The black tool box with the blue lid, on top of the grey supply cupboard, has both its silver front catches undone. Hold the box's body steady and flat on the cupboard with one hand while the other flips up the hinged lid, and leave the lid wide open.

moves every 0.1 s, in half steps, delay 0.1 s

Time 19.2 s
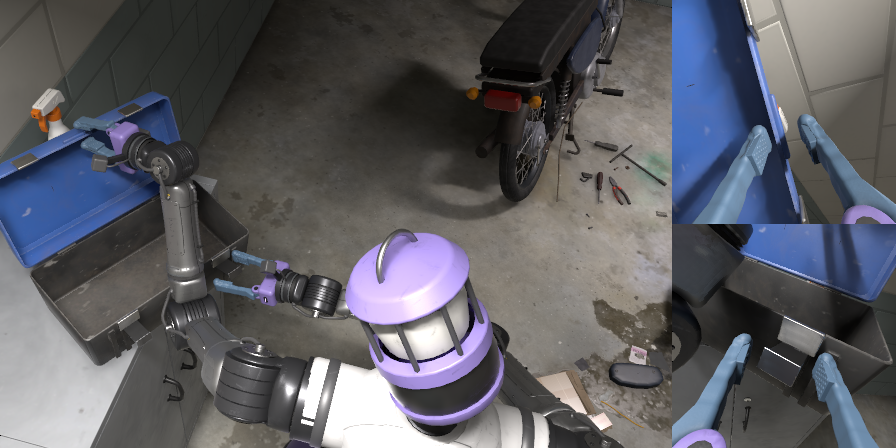C551 R470788446409521537537500593065e596772398 L401729479414520547485402515030e458786413

R517494493 L522496488
R539490488e545516501 L541490477
R560484480e567520502 L558492469498500502500
R579480475e587518502 L565518463496504515500
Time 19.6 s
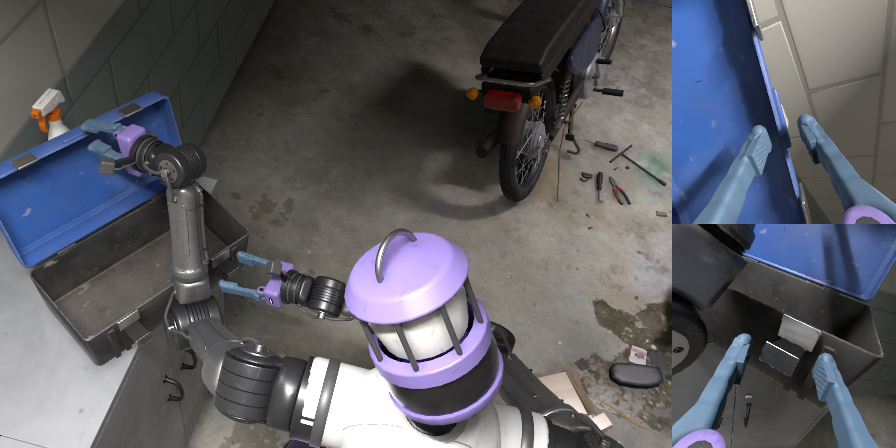C551 R476786444409521537538500593065e605776398 L408727476414520547486402515030e461788412

R591474475500500500535 L567550461492510526510
R596472479e596518491 L566562459489512530500
R596470481 L570560458489510532535
R598468482 L572556456487510532500
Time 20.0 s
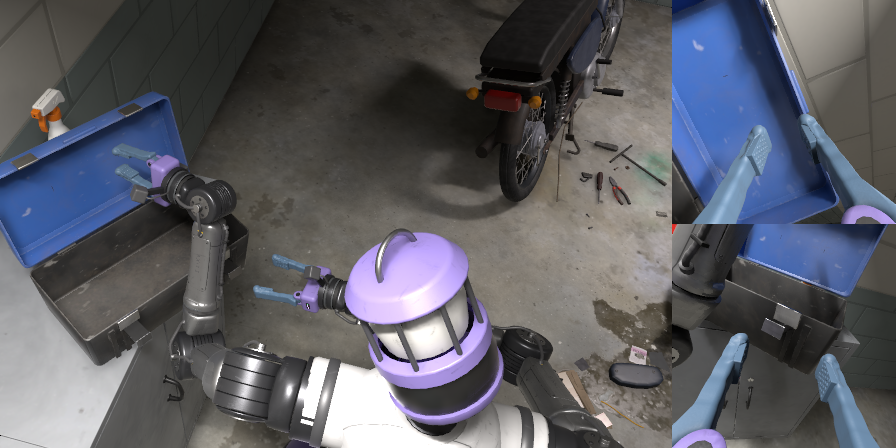C551 R494782439410521537538500593081e621779397 L421736468415509552502402521031e462800399

R599468486 L574554454485508533500
R597468487e597468489 L576552454483506533500
R597468489e597458487 L577548451483504531500
R598466491e596450483 L577544449480500529500
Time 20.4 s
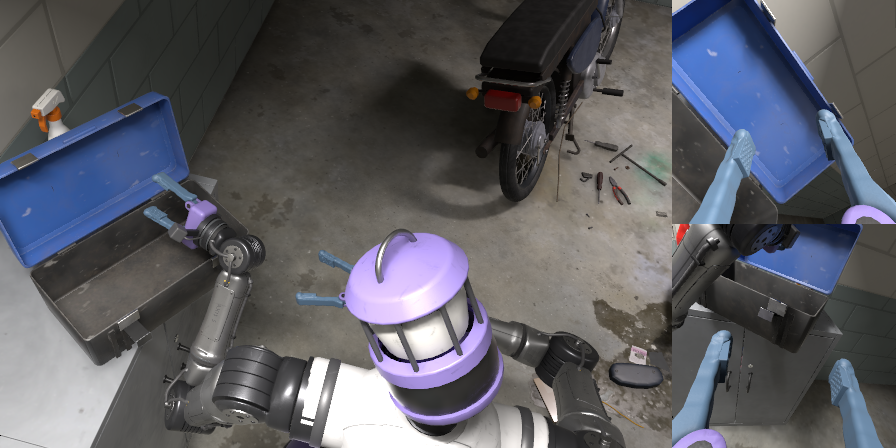C551 R518774435409521537538500593100e648773394 L440749457419493558531410532065e461810371

R598466491e594442477 L577542451476498530500
R598466493e594436469 L574538454474496528500
R594468493e590426466 L570536457473492524500
R576472494e572430468 L565534461473492522500
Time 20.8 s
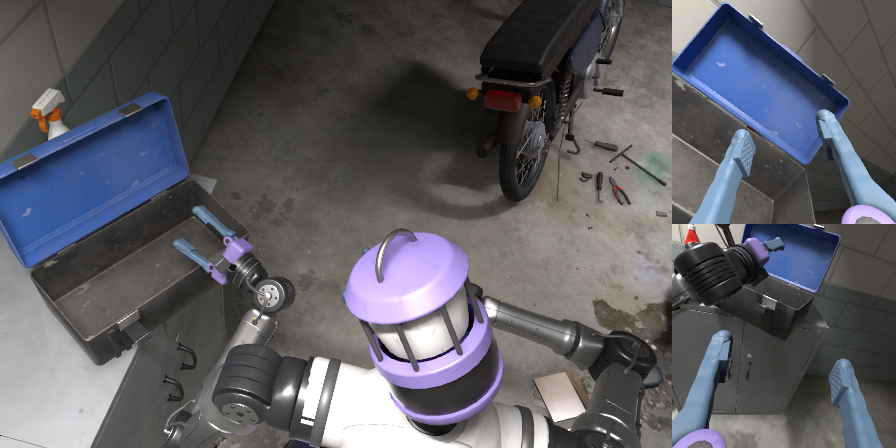C551 R537767434409521537538500593100e664764389 L455757447420486559546424545065e462812361

R554480497500500500500e549442476 L560530468471492521500
R528488500 L551530474468494517500
L544530481466496516500
R500500502 L536530486466500514500
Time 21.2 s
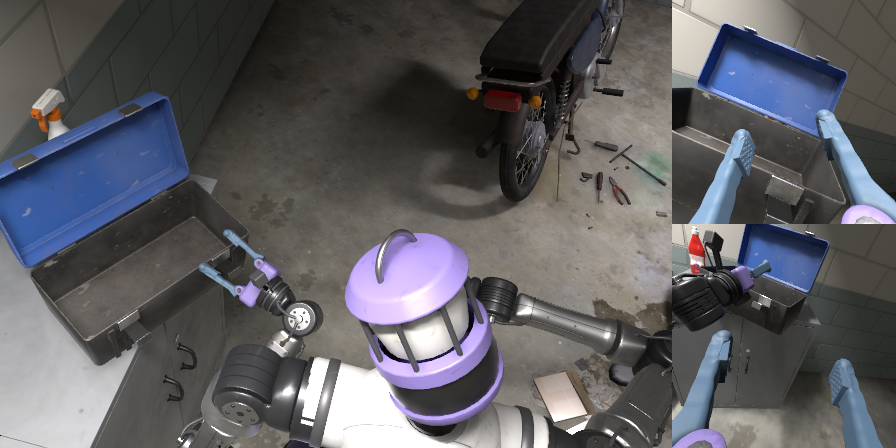C551 R550763433409521537538500593100e675752384 L468764440419487557553443562065e469814356

L529530491465502510500e513502490
L522528497465504508500
L516528501465508508500
L515530504464510506500
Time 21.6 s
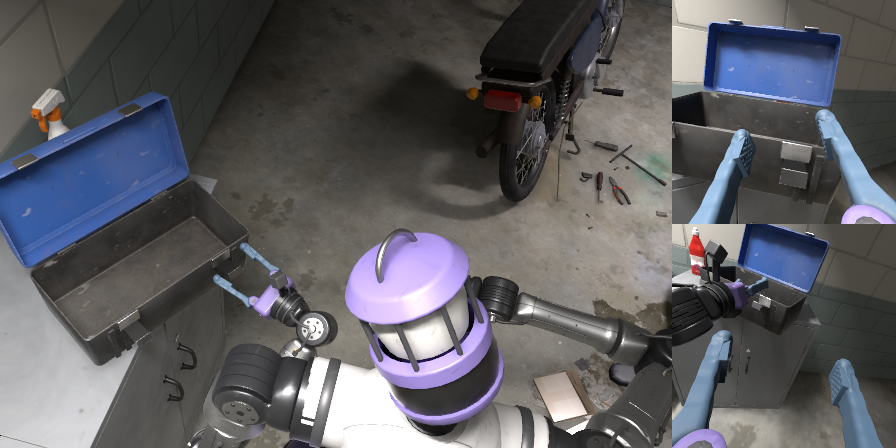C551 R550763433409521537538500593100e675752384 L474770437421496561558466574065e472815354

L511528504466512503500
L507526507468514503500
L506526509468514503500
L503522508472512500500
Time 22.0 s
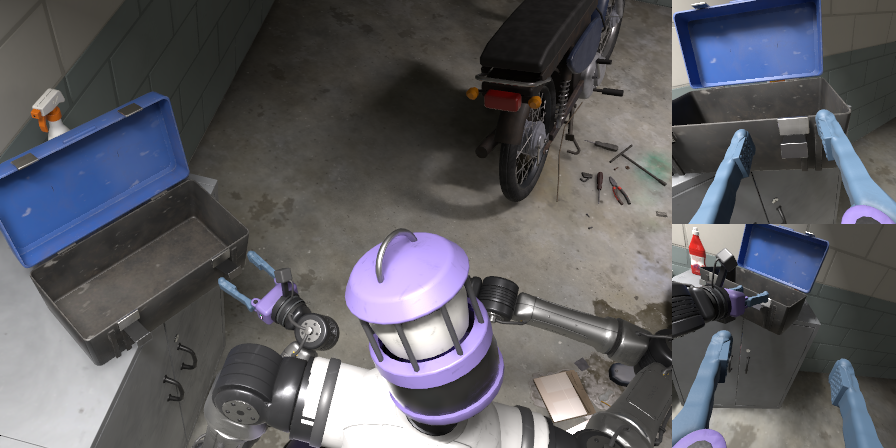C551 R550763433409521537538500593100e675752384 L477776439426510567566488574065e473815351

L501516506480510499500
L501510504490506500500
L500504500496502501500
L500500500
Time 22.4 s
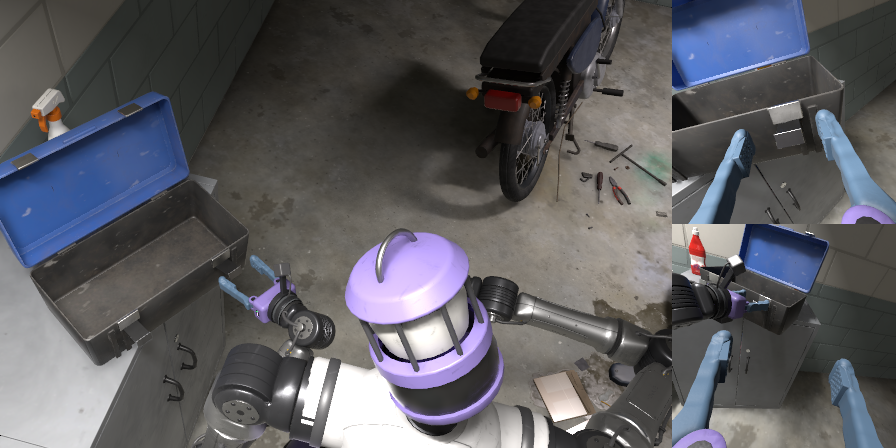C551 R550763433409521537538500593100e675752384 L477780440431521570571500570065e473815351

hold
L498504502
L484522517
L469540531500500500485
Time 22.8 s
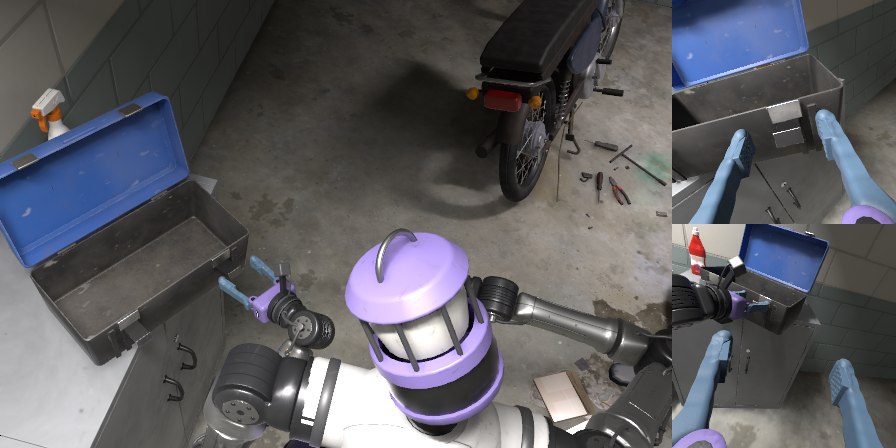C551 R550763433409521537538500593100e675752384 L477781441431521570571500570065e473815351

L463538536
L469524531
L483512519
hold
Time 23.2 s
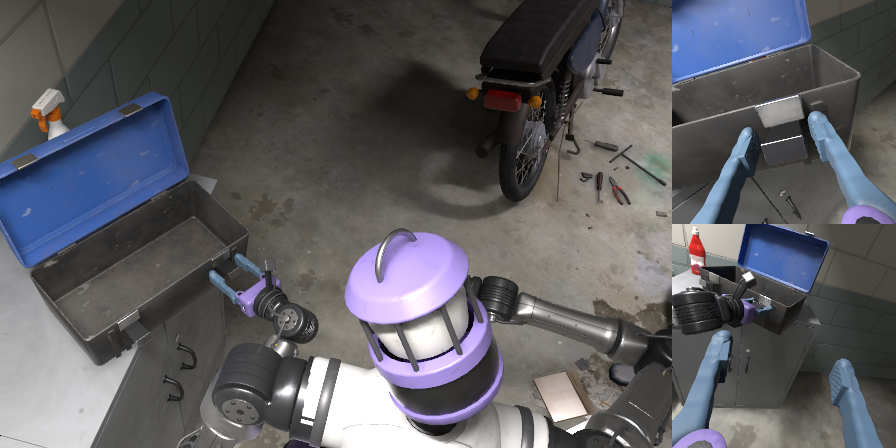C551 R550763433409521537538500593100e675752384 L470788448431521570571500570050e466813351

hold
L500498500500500500460
L500500500500500500460
L500500500500500500464
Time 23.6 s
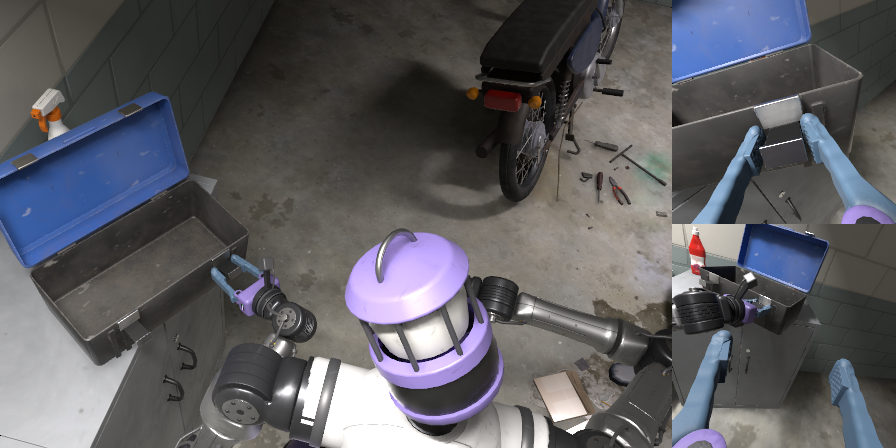C551 R550763433409521537538500593100e675752384 L470788448431521570571500570031e466813351

hold
L498500500500498500500
L493500507500494500500
L484500517500486500500
L470500529500478500500
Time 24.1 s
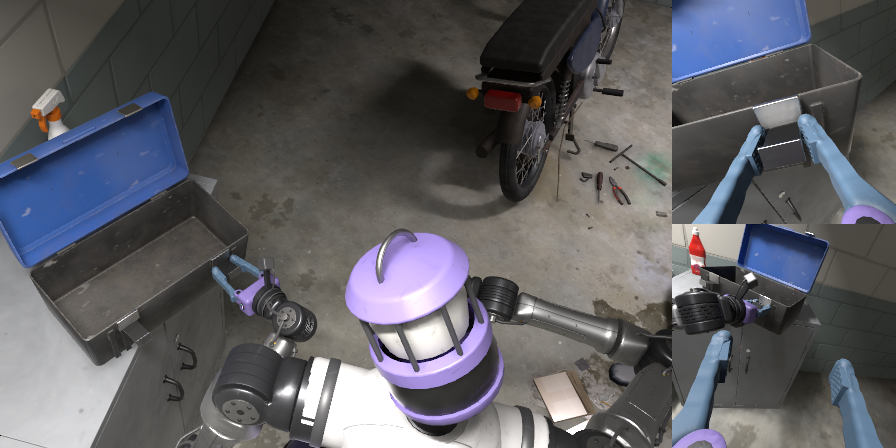C551 R550763433409521537538500593100e675752384 L469788448431521569571500571031e467813352

L459500537500470500500
L454500542502468500500
L456498539502468500500
L455498537500468500500
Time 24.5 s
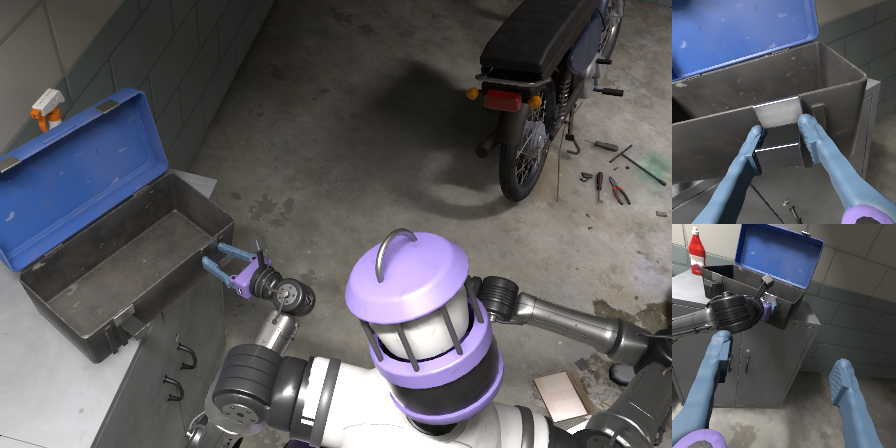C551 R550763433409521537538500593100e675752384 L462788456419521555556501583031e473815364

L453498538500466500500
L453498538500466500500
L455498537502468500500
L464498528502476500500
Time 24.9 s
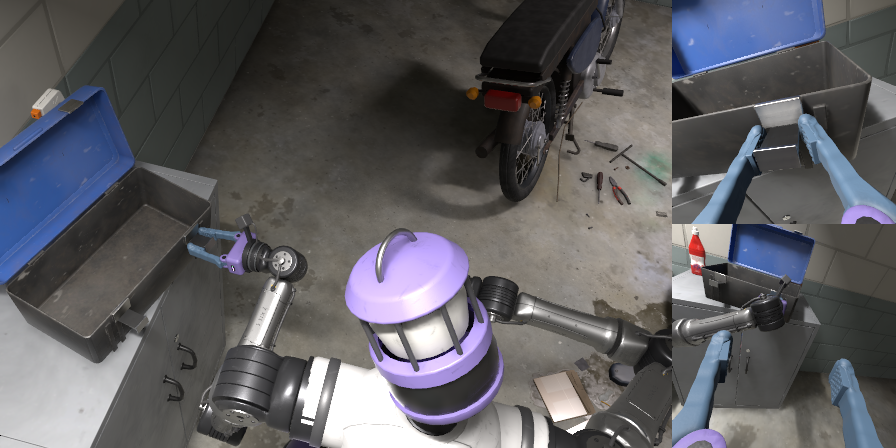C551 R550763433409521537538500593100e675752384 L451788465408521534535501594031e478813379

L475498518500482500500
L485498508
hold
hold
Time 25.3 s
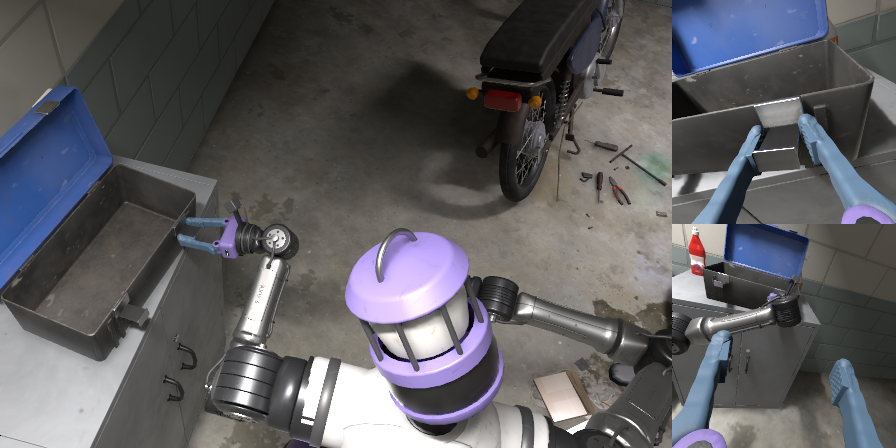C551 R550763433409521537538500593100e675752384 L446788470405522522523501597031e479810387

hold
L500498498502498502523
hold
hold
hold
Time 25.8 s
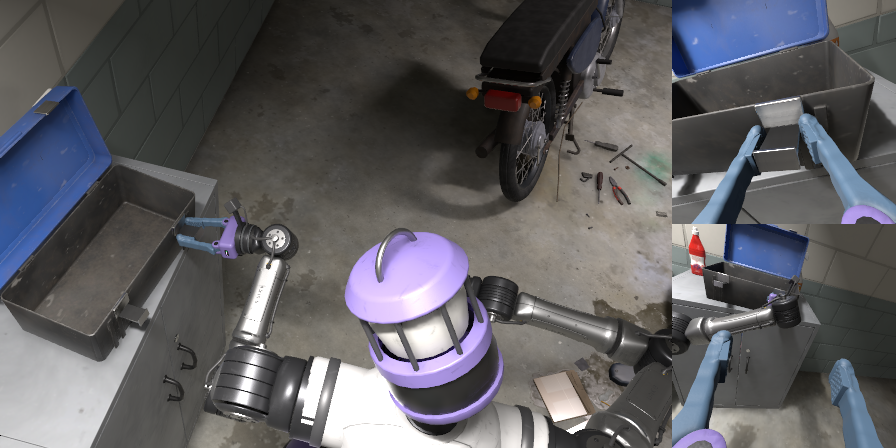C551 R550763433409521537538500593100e675752384 L445788470405521522523500597039e479810387

hold
hold
L514496498
L535490492e531504501
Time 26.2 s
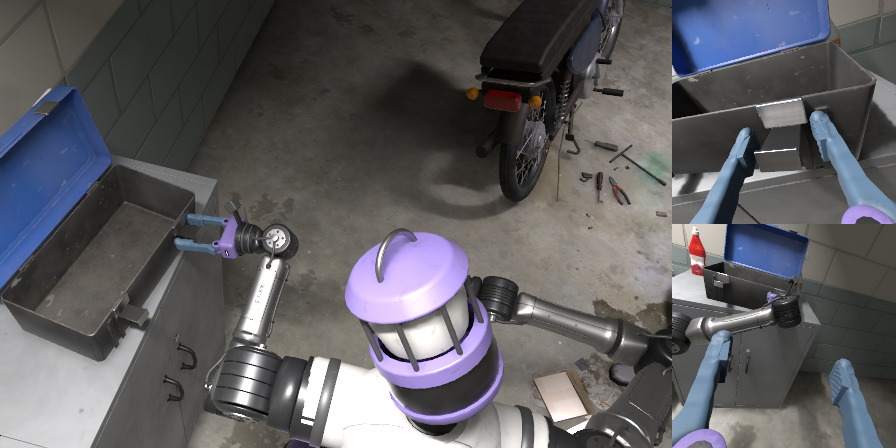C551 R550763433409521537538500593100e675752384 L446788469405520522522500598054e480810387

L555482487500502500525e548506496
L569474485501508504500e549508490
L572466484501512506500e554508481
L570462485501514508500e550506482
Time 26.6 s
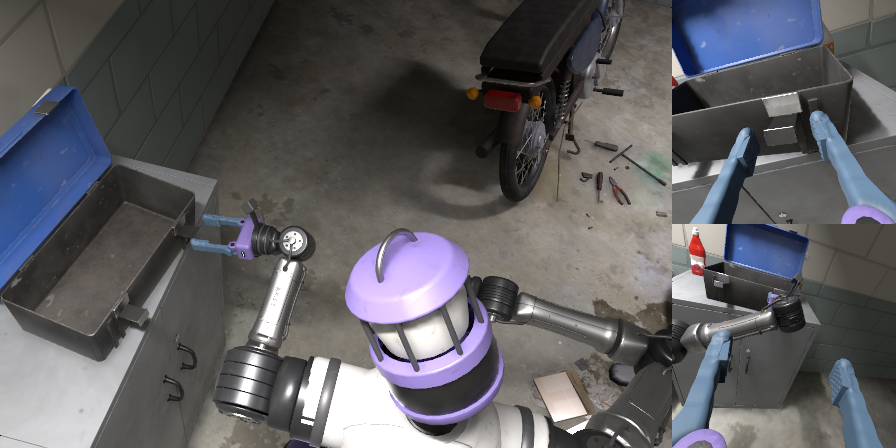C551 R550763433409521537538500593100e675752384 L459783467405519526526500596061e491812385

L561464488501514508500
L545470493501510506500
L526480496500506502500
L510492498
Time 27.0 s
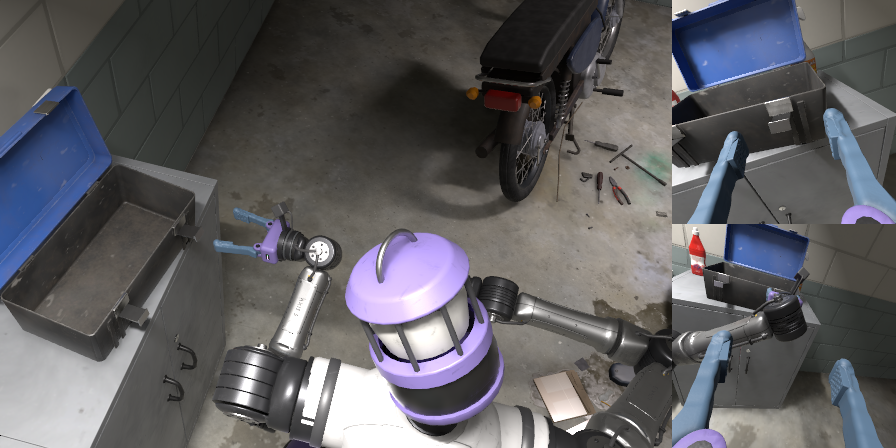C551 R550763433409521537538500593100e675752384 L470777465407515534534501594079e495812384

L502498500
hold
hold
hold
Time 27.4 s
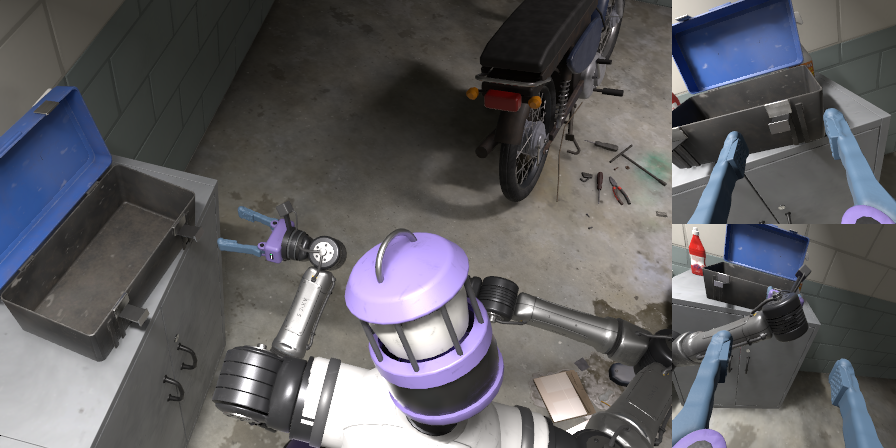C551 R550763433409521537538500593100e675752384 L471775464407515535535501594079e496812384

hold
hold
hold
hold
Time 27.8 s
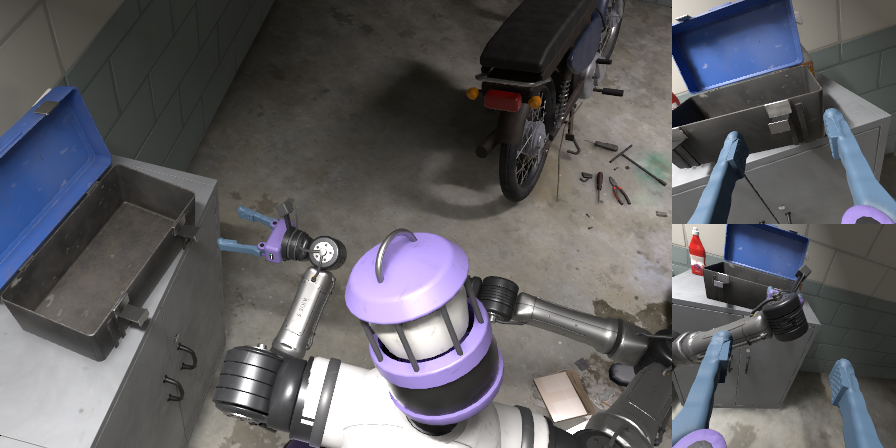C551 R550763433409521537538500593100e675752384 L471775464407515535535501594079e496812384

hold
hold
hold
hold
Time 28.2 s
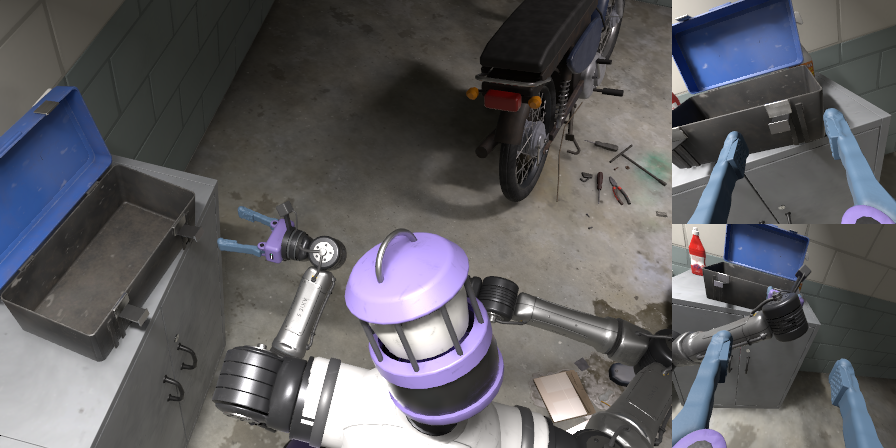C551 R550763433409521537538500593100e675752384 L471775464407515535535501594079e496812384

done
